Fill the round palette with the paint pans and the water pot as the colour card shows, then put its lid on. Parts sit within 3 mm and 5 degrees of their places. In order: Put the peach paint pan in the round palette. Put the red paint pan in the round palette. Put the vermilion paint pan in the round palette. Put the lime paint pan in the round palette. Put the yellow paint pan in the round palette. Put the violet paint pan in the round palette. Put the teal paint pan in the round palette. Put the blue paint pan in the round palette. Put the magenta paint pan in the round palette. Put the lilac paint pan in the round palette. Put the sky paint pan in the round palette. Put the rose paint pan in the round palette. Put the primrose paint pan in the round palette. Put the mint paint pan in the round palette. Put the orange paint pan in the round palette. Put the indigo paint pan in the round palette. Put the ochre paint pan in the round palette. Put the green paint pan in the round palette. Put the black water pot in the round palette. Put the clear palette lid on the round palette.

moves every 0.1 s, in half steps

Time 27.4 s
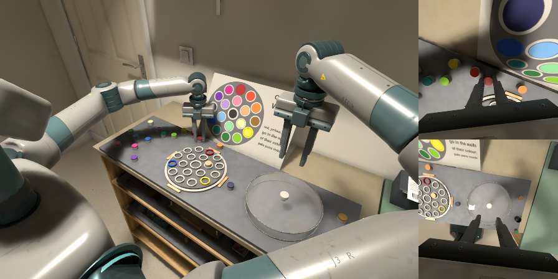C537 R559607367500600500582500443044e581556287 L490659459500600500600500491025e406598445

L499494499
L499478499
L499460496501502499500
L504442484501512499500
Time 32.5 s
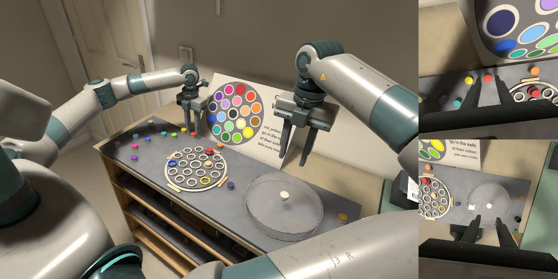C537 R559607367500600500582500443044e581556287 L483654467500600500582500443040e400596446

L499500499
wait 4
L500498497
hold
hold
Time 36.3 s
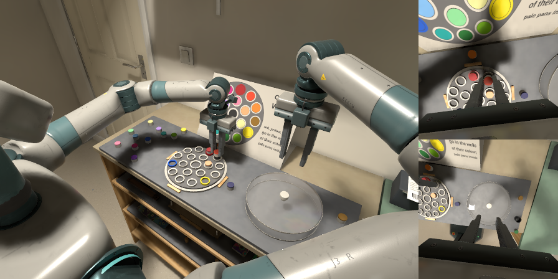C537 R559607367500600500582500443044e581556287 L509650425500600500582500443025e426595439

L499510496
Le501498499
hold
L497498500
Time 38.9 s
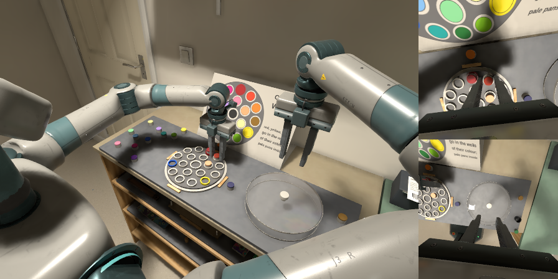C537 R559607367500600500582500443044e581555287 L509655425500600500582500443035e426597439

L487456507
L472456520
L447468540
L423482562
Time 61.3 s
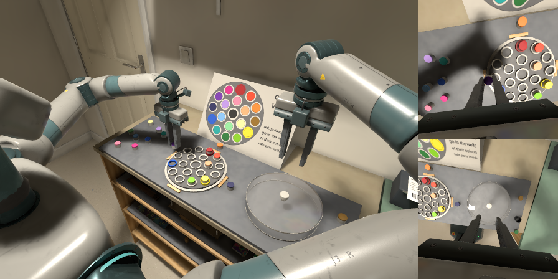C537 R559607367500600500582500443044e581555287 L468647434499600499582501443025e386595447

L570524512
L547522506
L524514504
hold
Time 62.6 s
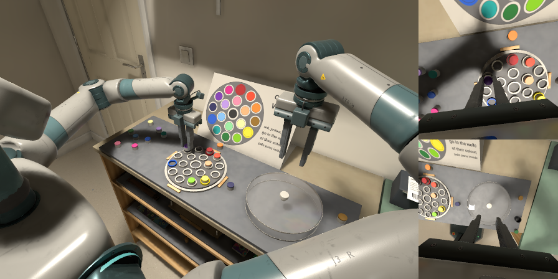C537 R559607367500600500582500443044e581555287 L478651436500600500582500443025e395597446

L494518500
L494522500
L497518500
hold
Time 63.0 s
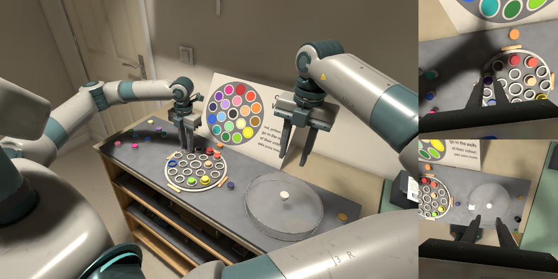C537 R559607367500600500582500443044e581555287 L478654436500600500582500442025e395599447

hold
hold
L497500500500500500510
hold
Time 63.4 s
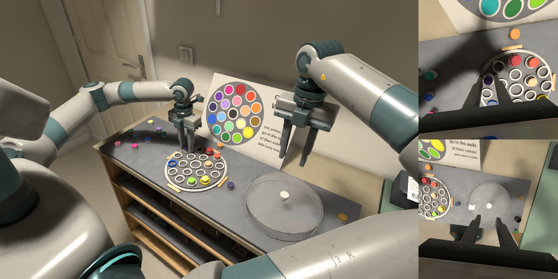C537 R559607367500600500582500443044e581555287 L478655436500600500582500443035e395599446

hold
hold
L497494497
L499478499
L497462500
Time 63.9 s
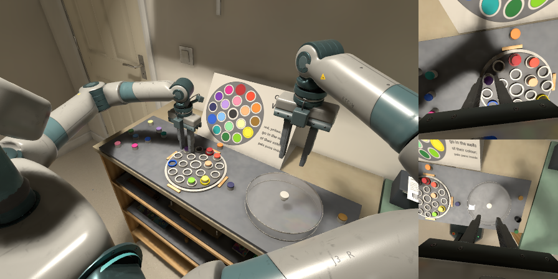C537 R559607367500600500582500443044e581555287 L478655436499600500582500443035e395599446

L486456512
L471462527
L449476550e448484505
L432488568
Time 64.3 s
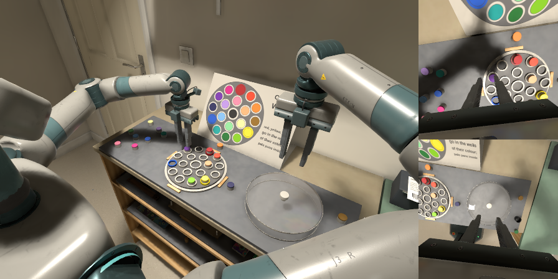C537 R559607367500600500582500443044e581555287 L475648440500600500582500442035e391595447

L419496581
L415500585
L412504588
L414510586
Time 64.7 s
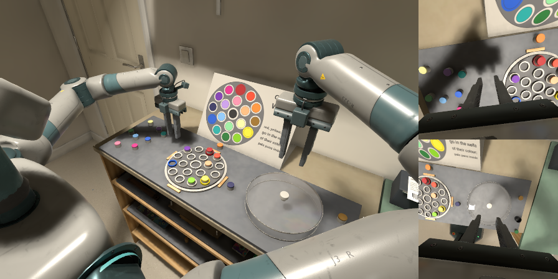C537 R558607367500600500582500443044e581555287 L461648454500600500582500443035e378595447

L422516578
L433522569
L451522550501500499500
L465520533
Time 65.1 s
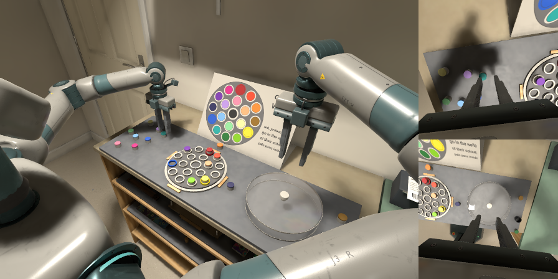C537 R558607367500600500582500443044e581555287 L450652467500600499582500442035e368597446

L480514517
hold
hold
hold
hold
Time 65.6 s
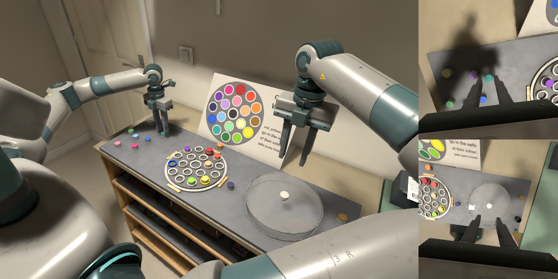C537 R558607367500600500582500443044e581555287 L447654469500600500582500443035e366598445

hold
L500496497
L501496496e507494501
hold
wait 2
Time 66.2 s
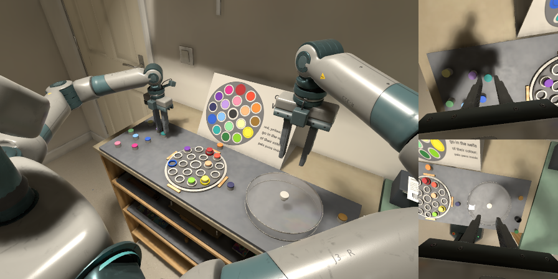C537 R558607367500600500582500443044e581555287 L447654469500600500582500443035e366597445

hold
hold
L500516500
L501532501
L500536500
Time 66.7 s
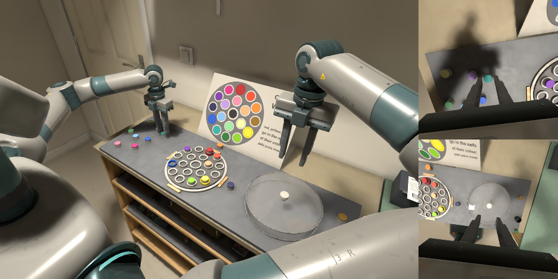C537 R558607367500600500582500443044e581555287 L448656469500600500582500443035e366598445

L500524500
hold
hold
hold
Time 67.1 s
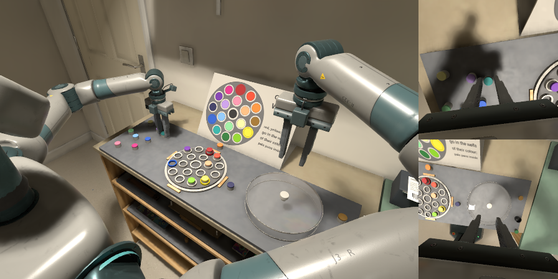C537 R558607367500600500582500443044e581555287 L448659469500600500582500443035e366600445

L500498497500500500465
hold
hold
hold
L499488499
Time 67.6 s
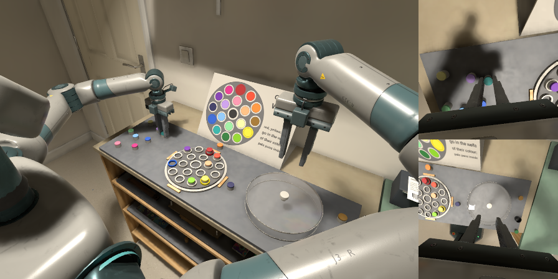C537 R558607367500600500582500443044e581555287 L448659469500600500582500443025e366600445

L499468499
L503448489
L507436470
L516440443
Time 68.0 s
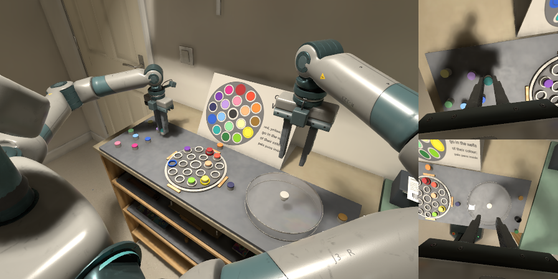C537 R558607367500600500582500443044e581555287 L448653468500600500582500443025e366597446

L524454418e518480504
L531474396e526486505
L533488385
L535494381
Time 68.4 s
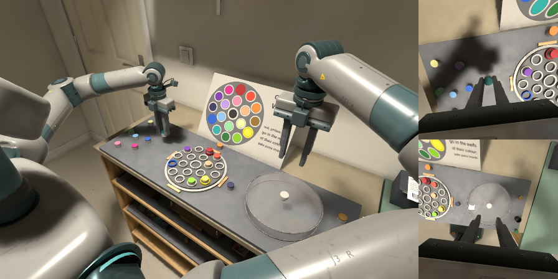C537 R558607367500600500582500443044e581555287 L453647453500600501582500443025e369595446

L535498378
L536500376
L536500376
L536500376
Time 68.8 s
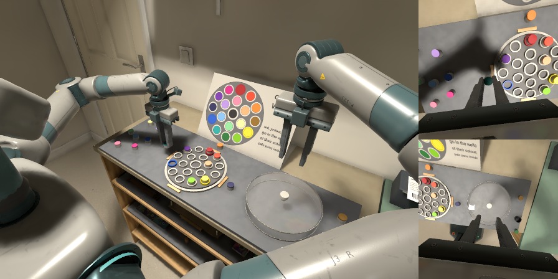C537 R558606367500600500582500443044e581555287 L459647433500600501582500443025e376595447

L535500378
L533506385e574498502
L529514398
L524520418
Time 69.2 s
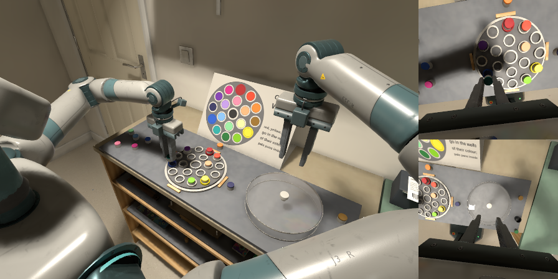C537 R559607367500600500582500443044e581555287 L465648413500600501582500443025e388594447

L516522440
L509518462
L502510480
hold
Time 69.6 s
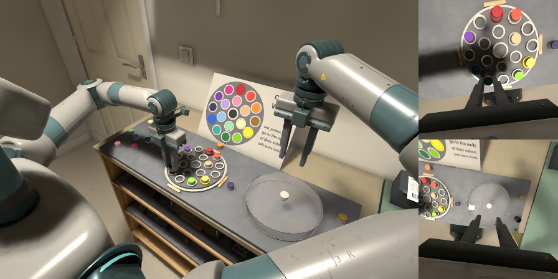C537 R559607367500600500582500443044e581555287 L467651406500600500582500443025e394596447

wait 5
L497500500
hold
hold
L497508500
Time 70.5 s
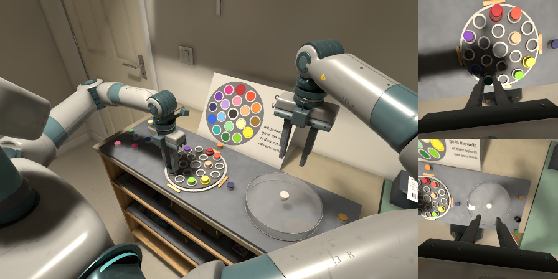C537 R559607367500600500582500443044e581555287 L467652405500600500582500443025e394596447

L497518500
L497522500
L499518501
hold
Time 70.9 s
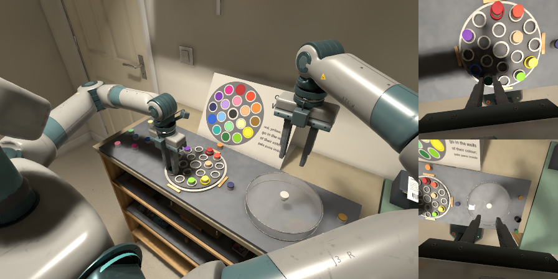C537 R559607367500600500582500443044e581555287 L467655406500600500582500443025e393598447

hold
hold
L497502500501500501510
hold
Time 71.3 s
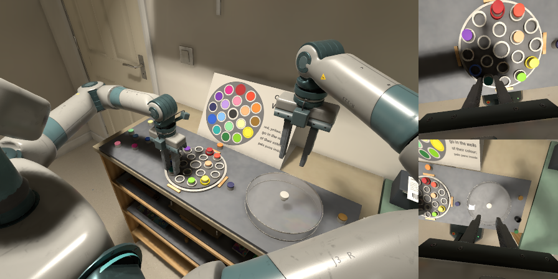C537 R559607367500600500582500443044e581555287 L467655406500600500582500443035e393599447

hold
hold
L499488499
L499468499
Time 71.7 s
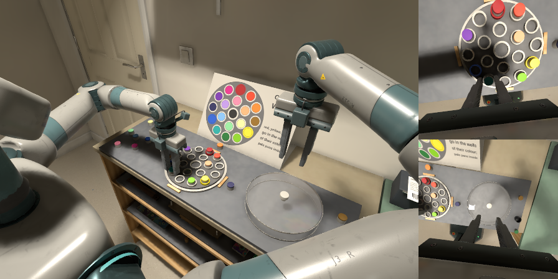C537 R559607367500600500582500443044e581555287 L467655406500600500582500443035e394599447

L492456509
L481458526
L461470552500500500505
L443484579
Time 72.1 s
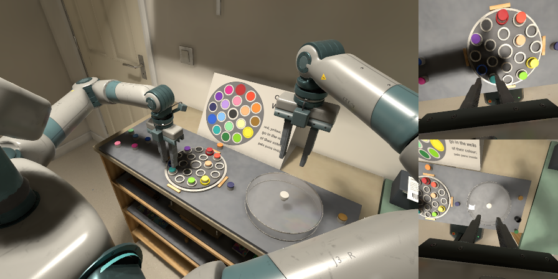C537 R559607367500600500582500443044e581555287 L464649411500600500582500442040e390595447

L430492599
L421496610
L417498615
L417498617
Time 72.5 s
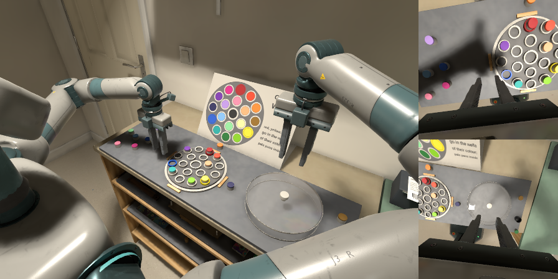C537 R558607367500600500582500443044e581555287 L451648429500600500582500442040e371596446

L417502617
L417506617e408500480
L421512610
L430520599
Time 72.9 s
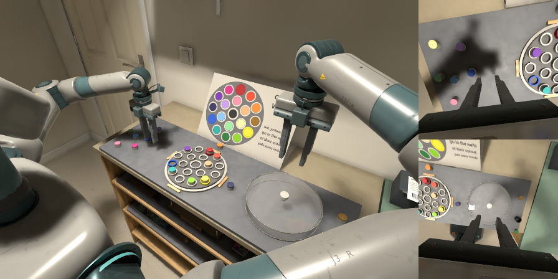C537 R558606367500600500582500443044e581555287 L438650449500600499582500442040e355596443

L443524579
L460524556
L475516534
hold
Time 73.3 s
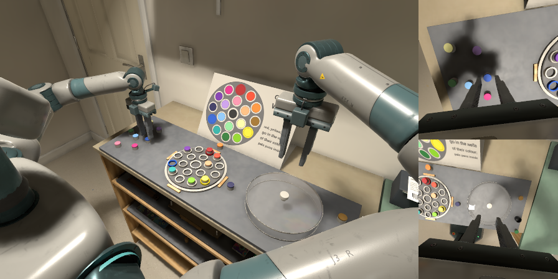C537 R558607367500600500582500443044e581555287 L431654458500600500582500442040e349598441

L496502504
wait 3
L500498497
L501498496
hold
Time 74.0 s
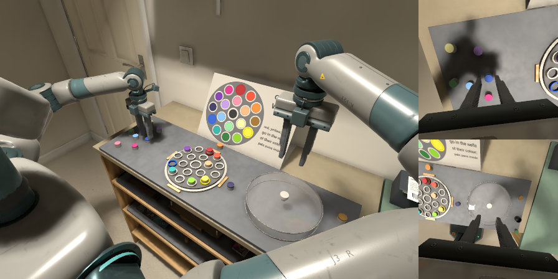C537 R558607367500600500582500443044e581555287 L431654459500600500582500442040e349598441

hold
hold
L500516497
L501532499
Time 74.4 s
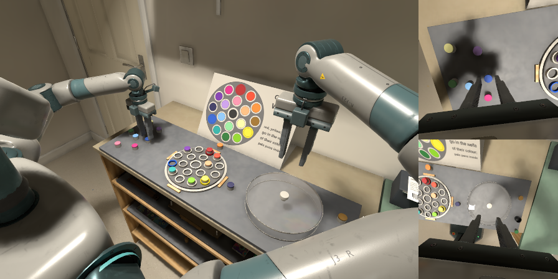C537 R558606367500600500582500443044e581555287 L431654458500600500582500442040e349598441

L501534499
L500522500
hold
hold
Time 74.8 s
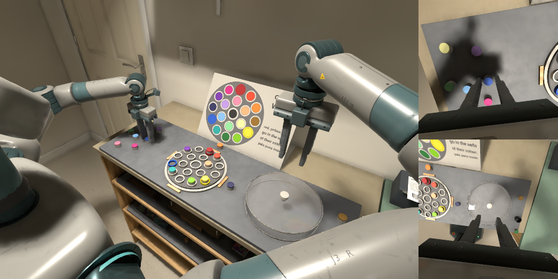C537 R558607367500600500582500443044e581555287 L431659459500600500582500442040e349600441

L500498497
L500498497500500500460
hold
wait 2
L499494499
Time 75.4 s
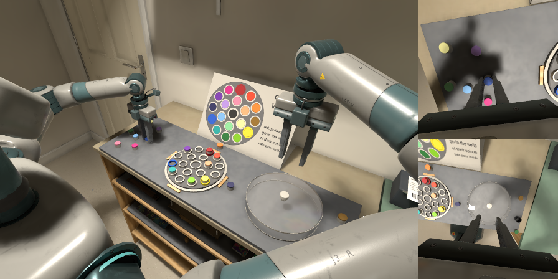C537 R558607367500600500582500443044e581555287 L431659459500600500582500442025e349600441

L499478499
L501460496
L514442480
L532434461
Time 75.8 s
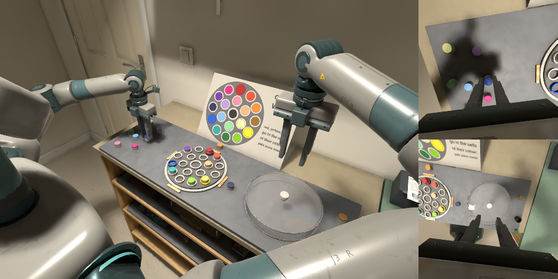C537 R558607367500600500582500443044e581555287 L432654458500600500582500443025e349598441

L554440433e550474518
L572454411e571478521
L585472395e585486521
L590486387e597492521
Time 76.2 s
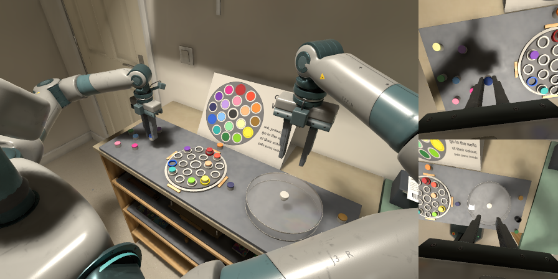C537 R558607367500600500582499443044e581555287 L442646445500600501582501442025e359595444

L591502385e601500520
L589512385e608504515
L582520395
L571524410
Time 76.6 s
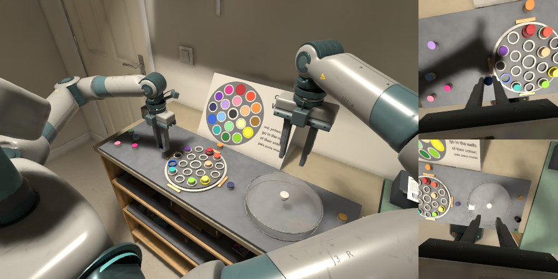C537 R558607367500600500582500443044e581555287 L457647427499600501582501442025e377594447

L553524431
L535522453
L518514473
hold
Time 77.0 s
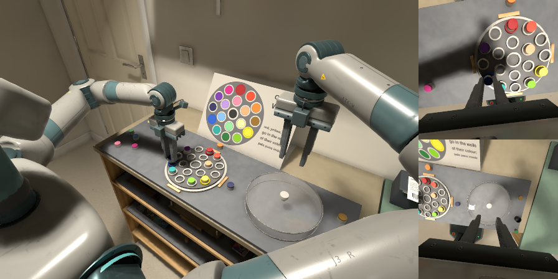C537 R559607367500600500582500443044e581555287 L465651418499600500582501442025e387597447

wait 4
L497498500
hold
hold
hold
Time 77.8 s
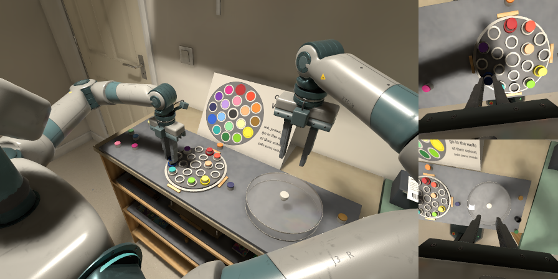C537 R559607367500600500582500443044e581555287 L465652417500600500582500442025e387597447

L499510501
L499518501
L499522499
L499518499
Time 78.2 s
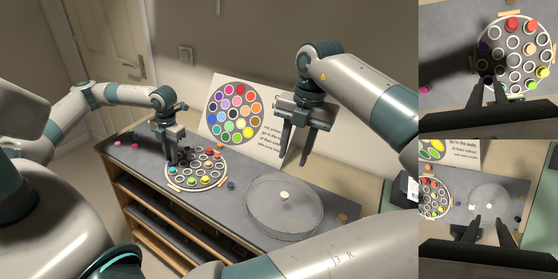C537 R559607367500600500582500443044e581555287 L465654418500600500582500442025e387598447

hold
hold
hold
L499500499501498499510
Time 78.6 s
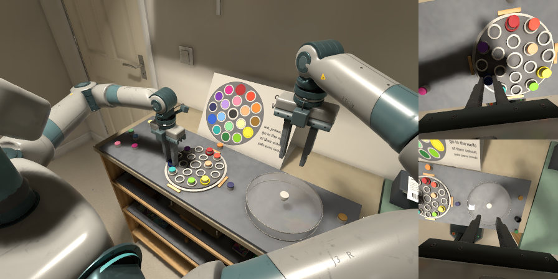C537 R559607367500600500582500443044e581555287 L465655417500600500582500442025e387599447

hold
hold
L499498499500500500500
L499494499
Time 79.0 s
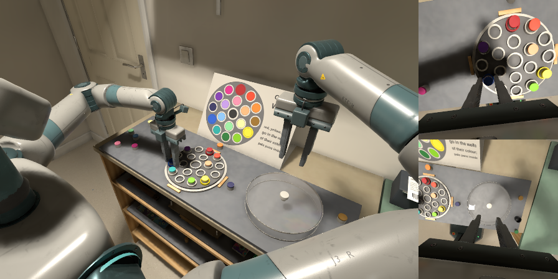C537 R559607367500600500582500443044e581555287 L465655418500600500582500443035e386599447

L499478499
L496462501
L483456509
L464464520500500500505
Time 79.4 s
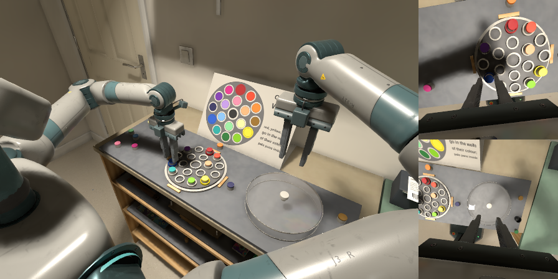C537 R559607367500600500582500443044e581555287 L464650418500600500582500443037e386597447

L438476535
L419488549
L405496555
L398500560
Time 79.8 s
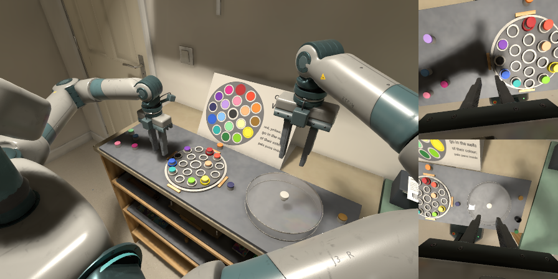C537 R558607367500600500582500443044e581555287 L451648426500600500582500443040e372596446

L395498563e381496479
L396498564500500500500
L396502564
L399510561
